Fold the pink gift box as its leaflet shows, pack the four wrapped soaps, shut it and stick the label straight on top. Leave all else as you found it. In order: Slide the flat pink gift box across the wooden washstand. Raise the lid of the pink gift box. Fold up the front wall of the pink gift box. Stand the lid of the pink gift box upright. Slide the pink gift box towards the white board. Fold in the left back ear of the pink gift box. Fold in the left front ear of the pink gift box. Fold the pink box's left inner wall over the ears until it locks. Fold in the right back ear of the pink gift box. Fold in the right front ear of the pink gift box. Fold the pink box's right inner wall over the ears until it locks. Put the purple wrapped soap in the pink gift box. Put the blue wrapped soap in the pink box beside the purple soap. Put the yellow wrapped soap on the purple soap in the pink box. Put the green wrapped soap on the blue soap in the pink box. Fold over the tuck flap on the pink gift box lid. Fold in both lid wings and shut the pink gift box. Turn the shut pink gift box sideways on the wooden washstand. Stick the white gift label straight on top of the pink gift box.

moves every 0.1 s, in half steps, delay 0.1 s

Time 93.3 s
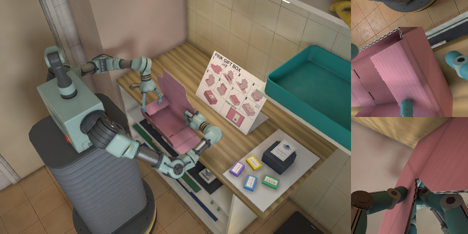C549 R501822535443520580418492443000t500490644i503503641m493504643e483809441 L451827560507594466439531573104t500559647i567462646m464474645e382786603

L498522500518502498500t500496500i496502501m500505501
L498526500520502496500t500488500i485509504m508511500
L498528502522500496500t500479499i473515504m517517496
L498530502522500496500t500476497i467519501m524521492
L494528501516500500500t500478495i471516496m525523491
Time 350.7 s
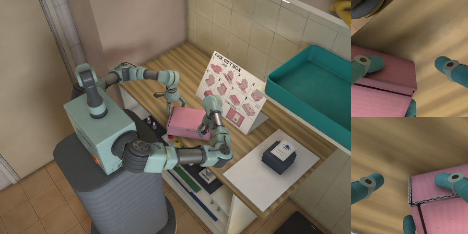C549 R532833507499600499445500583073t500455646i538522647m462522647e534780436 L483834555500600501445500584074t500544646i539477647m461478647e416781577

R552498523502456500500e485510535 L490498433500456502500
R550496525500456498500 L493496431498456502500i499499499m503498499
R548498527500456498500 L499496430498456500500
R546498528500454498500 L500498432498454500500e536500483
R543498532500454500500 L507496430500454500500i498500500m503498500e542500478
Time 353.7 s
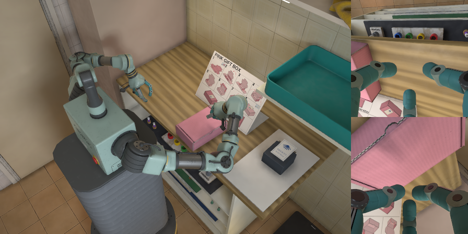C549 R533807517458578546427441534016t500483645i513508644m487508644e534783429 L445808557536592482417540539039t500528646i524486647m476486647e359766584

R462498502527522535500m496502501
R464498503525522533500
R462498502525522533500
R460496502525522533500
R458496502527522533500
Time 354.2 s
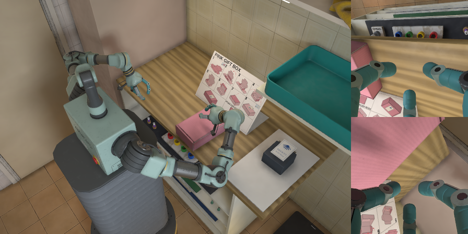C549 R525806519450556566450419531028t500478647i519511647m481511646e527796420 L443808559538591481419542541040t500528646i524486647m476486647e352763583

R458496502527520533500
R460498502527520533500e433572482
R462498502527522533500
R460498502525522533500
R460496502525522533500
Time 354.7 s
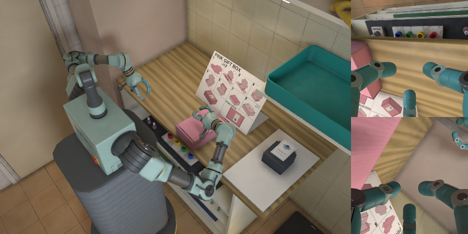C549 R516805520452530582476405520028t500478647i519511647m481511646e515811414 L443808559538591481419542541040t500528646i524486647m476486647e352763583

R462496502523520530500
R468498503522518526500
R478498500514512517500
R488498499509506511500
hold
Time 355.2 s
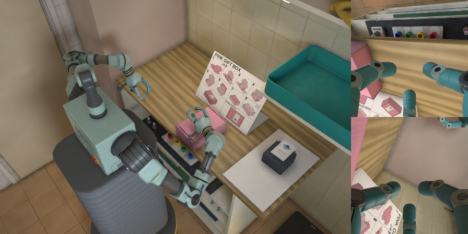C549 R510805521459509591497400508028t500478647i519511647m481511646e499823411 L443808559538591481419542541040t500528646i524486647m476486647e352763583

hold
hold
hold
B500499500
B500494500
B501488500
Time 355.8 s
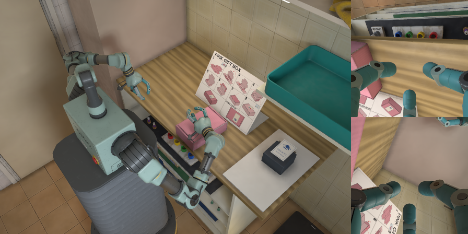C549 R510804521459507591498400507028t500478647i519511647m481511646e498824411 L443808559538591481419542541040t500528646i524486647m476486647e352763583

B501481500
B501475500
B501469500
B502463501
B502458501
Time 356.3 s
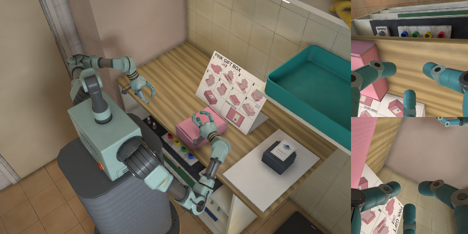C549 R517804513459507591498400507028t500478647i519511647m481511646e505824404 L450808550538591481419542541040t500528646i524486647m476486647e359763576

B502452501
B502447500
B503442500
B503438500
B503434500
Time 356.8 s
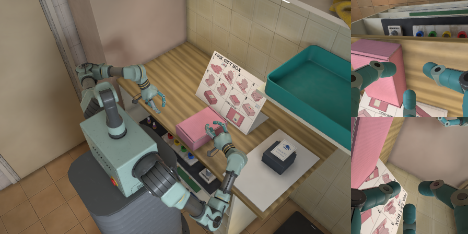C549 R534804494459507591498400507028t500478647i519511647m481511646e520824386 L467808531538591481419542540040t500528646i524486647m476486647e374763557

B503431501
B504428501
B504425501
B504422500
B504421500
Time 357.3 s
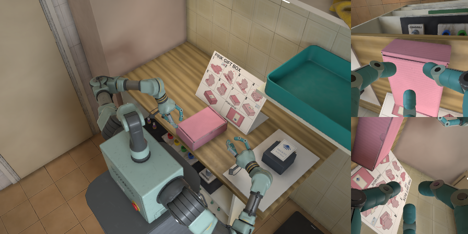C549 R557804467459507591498400507028t500478647i519511647m481511646e543824360 L490808505538591481419542540040t500528646i524486647m476486647e397763531

B504420500
B503419501
B503418501
B504419501
B504420500
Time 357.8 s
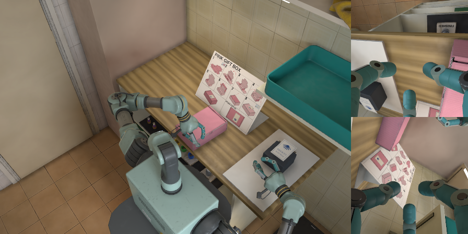C549 R583804437459507591498400507028t500478647i519511647m481511646e570824330 L516808475538591481419542540040t500528646i524486647m476486647e422763501

B504422500
B504423500
B504426501
B503429501
B503432501
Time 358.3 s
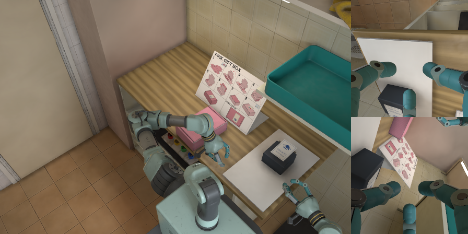C549 R609805409458507591498400507028t500478647i519511647m481511646e596824301 L542808446538591481419542540040t500528646i524486647m476486647e448763472

B503435500
B503439500
B502444500
B502449501
L496498500 B502455501
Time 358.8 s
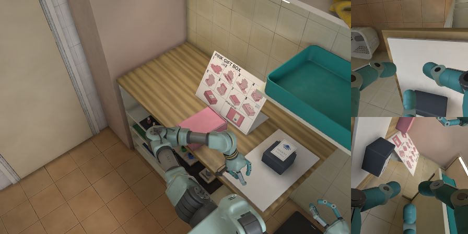C549 R629805386458507591498400507028t500478647i519511647m481511646e616824278 L562808423538591481419542540040t500528646i524486647m476486647e469763448

B502460500
B502466500
B502471500
B501478500
B501484500
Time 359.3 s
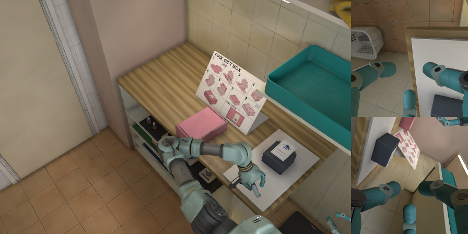C549 R641805373458507591498400507028t500478647i519511647m481511646e629824264 L573808410538591481419542540040t500528646i524486647m476486647e481763434

B500490500
R494496501
hold
hold
hold
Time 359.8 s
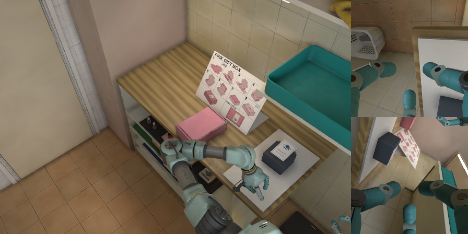C549 R643804370458507591498400507028t500478647i519511647m481511646e632824260 L575808407538591481419542540040t500528646i524486647m476486647e484763430

hold
hold
hold
B502498503
B505494511
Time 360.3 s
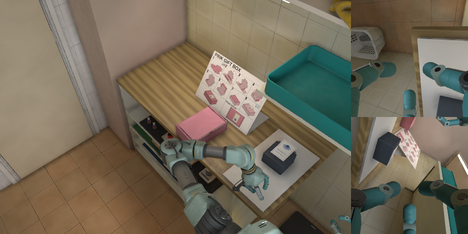C549 R643804370458507591498400507028t500478647i519511647m481511646e632824260 L575808407538591481419542540040t500528646i524486647m476486647e484763430

B511488522
B516483533
B522477544
B527472553
B532468562
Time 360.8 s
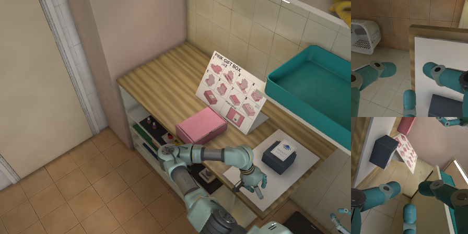C549 R645804379449507586497400507028t500478647i519511647m481511646e644824266 L574808409540591485415542531040t500528646i524486647m476486647e483764424

B536465569
B540462576
B543459581
B545457585
B546456587
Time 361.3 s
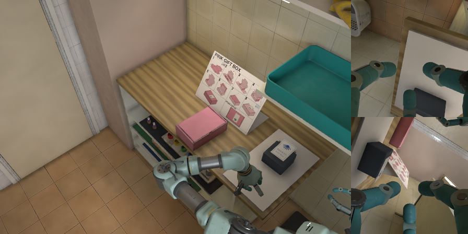C549 R648804401429507570496400506028t500478647i519511647m481511646e674824291 L572808412542591496410542509040t500528646i524486647m476486647e479763404

B546456588
B546456588
B545457586
B544459583
B541461578
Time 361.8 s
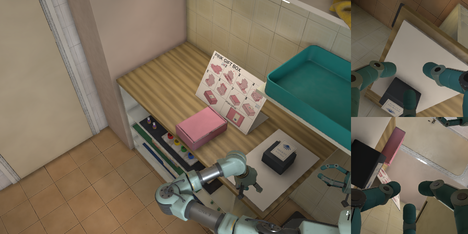C549 R645804426412507546494400504028t500478647i519511647m481511646e702824329 L569808415541591508411542482040t500528646i524486647m476486647e482763380

B537464572
B533467564
B529471556
B524476547
B518481537
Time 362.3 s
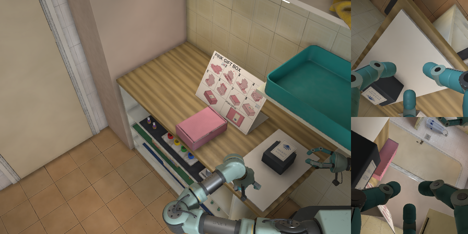C549 R637804445403507525493400503028t500478647i519511647m481511646e715824365 L566808416538591517418542462040t500528646i524486647m476486647e489763361

B513486526
B507492515
hold
hold
hold
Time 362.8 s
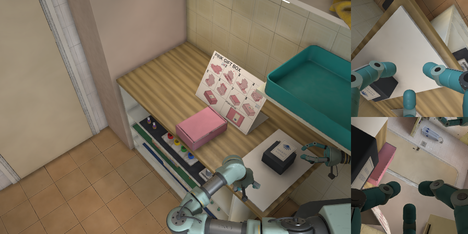C549 R634804450402507518493400502028t500478647i519511647m481511646e717824377 L564808417537591520420542457040t500528646i524486647m476486647e493763355

hold
hold
hold
hold
hold
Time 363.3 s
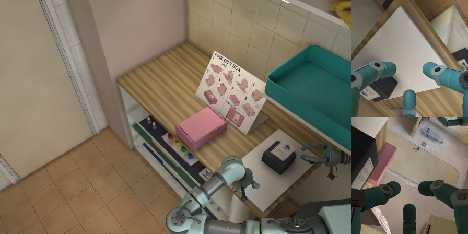C549 R633805450402507519493400502028t500478647i519511647m481511646e717824377 L564808417537591520420542457040t500528646i524486647m476486647e493763356

hold
R515512509
R532528525
R552548543
R561558552502500500500
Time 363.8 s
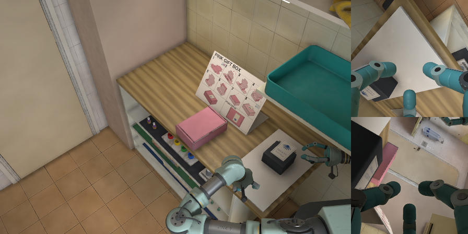C549 R636807452402507519493400502028t500478647i519511647m481511646e717824378 L564808416537591520420542457040t500528646i524486647m476486647e493763356

R560556550
R548548541
R532528525
hold
R504502500500502500500
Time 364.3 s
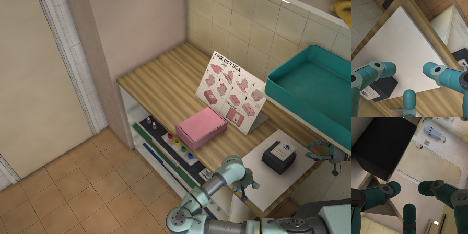C549 R646818462402507518493400501028t500478647i519511647m481511646e718822381 L564808417537591520420542457040t500528646i524486647m476486647e493763356

hold
R500498498
Rt500503500i498499500m503498500
R497506506t500505498i494497497m505497498
R491514511t500502500i498499500m502499500
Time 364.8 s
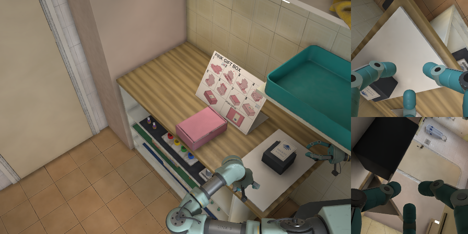C549 R646818462402507519493400502025t500480647i518510647m482510646e718822381 L564808416537591520420542457040t500528646i524486647m476486647e493763356

R482524520t500505498i494496497m505497497
R477530528t500499501i502501501m499501501
R471528533i501501501m499501501
R467524535
R462514537
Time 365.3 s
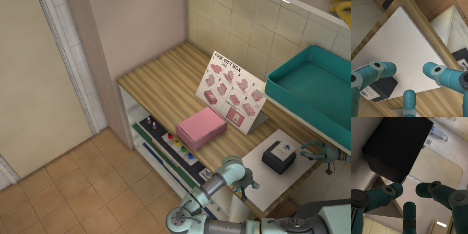C549 R641824467402507519494400502021t500482647i516509646m484509646e712821385 L564808416537591520420542457040t500528646i524486647m476486647e493763356

R461506534
R463500531
R470498523
R483498514
hold
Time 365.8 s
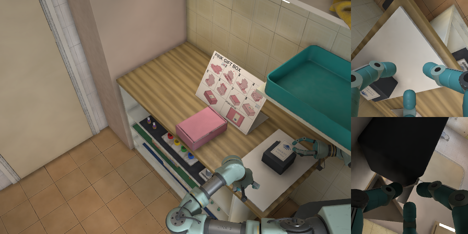C549 R633825474402507519494400502022t500481647i516510647m484510646e704819393 L564808416537591520420542457040t500528646i524486647m476486647e493763356

hold
Rt500504500i496498500m503498500
Rt500505500i496497500m504498500
Rt500505500i496497500m504497500
Rt500505500i495497500m504497500
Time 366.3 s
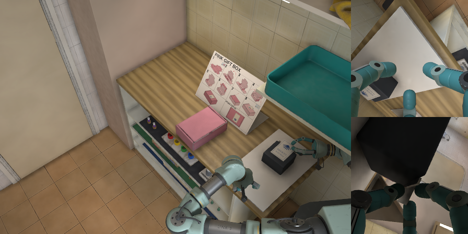C549 R633825475402507519493400501015t500485647i513508647m486508647e703819394 L564808416537591520420542457040t500528646i524486647m476486647e493763356

Rt500505500i495497500m504497500
Rt500505500i495497500m504498500
Rt500505500i495497500m505498500
Rt500506500i499499500m505497500
Rm505497499
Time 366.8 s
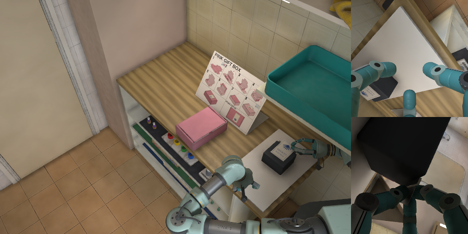C549 R633825475402507519493400501004t500491648i508505648m491506647e703819393 L564808416537591520420542457040t500528646i524486647m476486647e493763356

Rt500505497i494495496m505496497
Rt500510494i485490491m512492492
Rt500516490i479486485m518488486
Rt500518489i479486484m519487485
Ri480486485
hold
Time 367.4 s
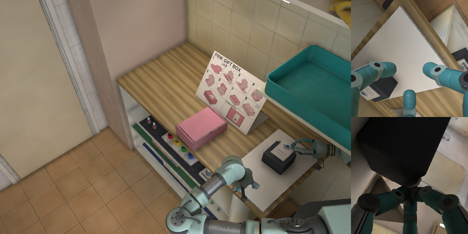C549 R633825475402507519493400501000t500493647i506504647m494505646e703819393 L564808416537591520420542457040t500528646i524486647m476486647e493763356

Rm518488487
Ri481487486
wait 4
R502498498
R504498498
hold
Ri480487485m519488486
hold
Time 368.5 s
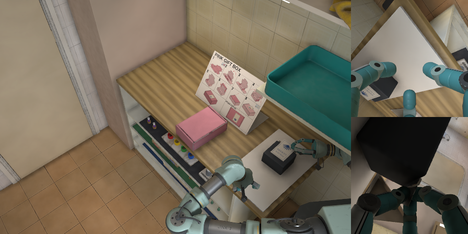C549 R633825475402507519493400501000t500493647i505504646m494504646e703819394 L564808416537591520420542457040t500528646i524486647m476486647e493763356

hold
R506482501
R508462503
R508438503502500498500
R506422501504500496500
R500414496507500495500
R493412491507502493500
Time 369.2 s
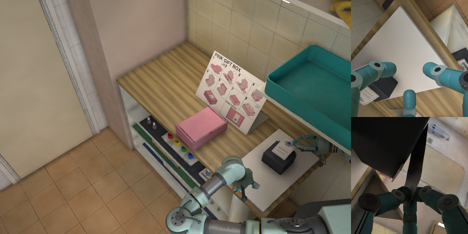C549 R634818475402508519492400501000t500493647i505504646m494504646e706817395 L564808417537591520420542457040t500528646i524486647m476486647e493763356

R474428477505510494500
R453446461503520494500e493526467
R440460450502530496500
R437460448504532496500
R444464452504530498500
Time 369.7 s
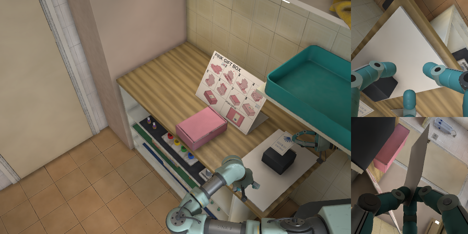C549 R627804471405512529487401499000t500493647i505504646m494504646e708819391 L564808416537591520420542457040t500528646i524486647m476486647e493763356

R455472462504524500500
R474482477502516500500
hold
hold
hold
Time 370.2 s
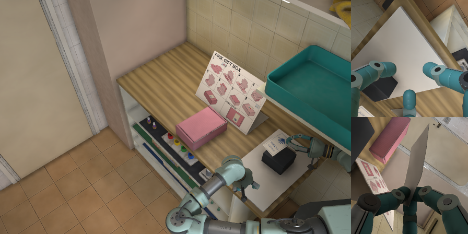C549 R618799464411512544486401499000t500493647i505504646m494504646e701825383 L564808416537591520420542457040t500528646i524486647m476486647e493763356

hold
hold
B498503495
B493508486
B488514474
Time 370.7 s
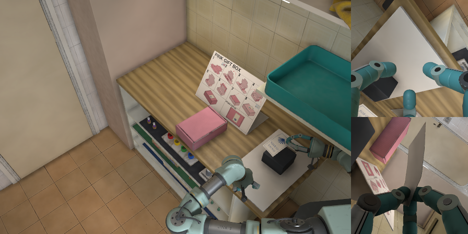C549 R619799464411512544486401499000t500493647i505504646m494504646e701825383 L564808417537591520420542457040t500528646i524486647m476486647e493763356

B483520464
B478527454
B474533445
B471537436
B468541429
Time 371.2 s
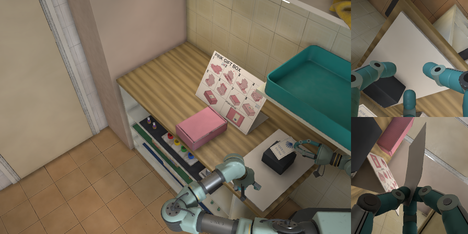C549 R627799456418512556486401501000t500493647i505504646m494504646e697825365 L566808416539591515415542468040t500528646i524486647m476486647e487763365

B465545422
B464548418
B463550414
B462551413
B461552412
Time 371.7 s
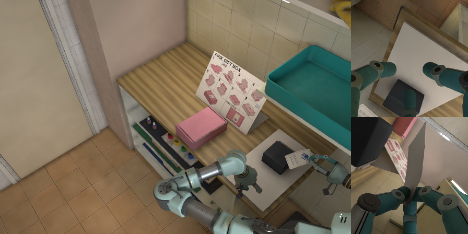C549 R638799436435512575487401504000t500493647i505504646m494504646e683825330 L570808414542591504410542492040t500528646i524486647m476486647e480763386

B461551413
B462550415
B464547418
B466545423
B469541430
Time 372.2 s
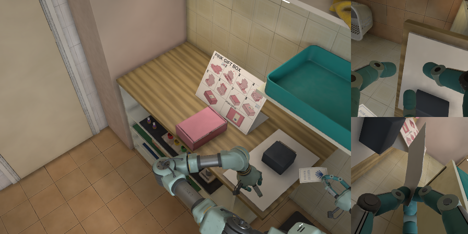C549 R644799412460512591488401508000t500493647i505504646m494504646e656825297 L572808410541591491411542518040t500528646i524486647m476486647e479763410

B472536438
B476531446
B479525455
B484519466
B489513477
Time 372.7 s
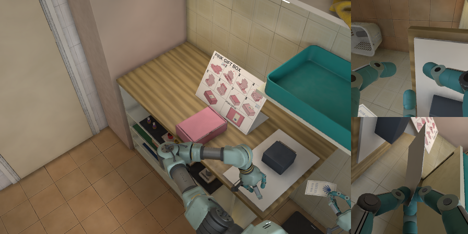C549 R645799395480512597490401511000t500493647i505504646m494504646e632825280 L574808408539591483417542536040t500528646i524486647m476486647e483763427

B494507487
B498504495
B499505500
B499512501
R494496499 B498518500
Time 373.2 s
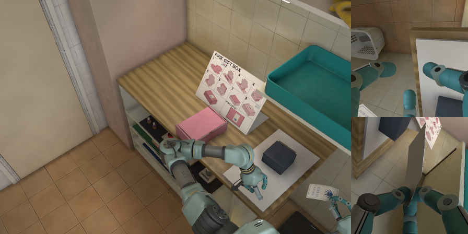C549 R645799391485512598491401511000t500493647i505504646m494504646e626825277 L574808408538591481419542540040t500528646i524486647m476486647e483763431

B498525500
B497531500
B496537500
B496542500
B495547500
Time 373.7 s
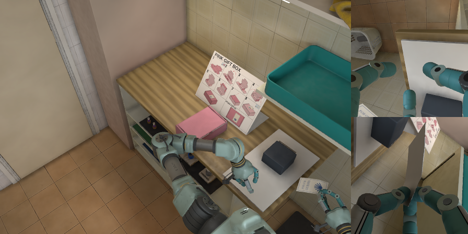C549 R635799400484512598491401511000t500493647i505504646m494504646e617825286 L565808417538591481419542540040t500528646i524486647m476486647e474763440

B495552500
B494556500
B494560500
B494564500
B494567500
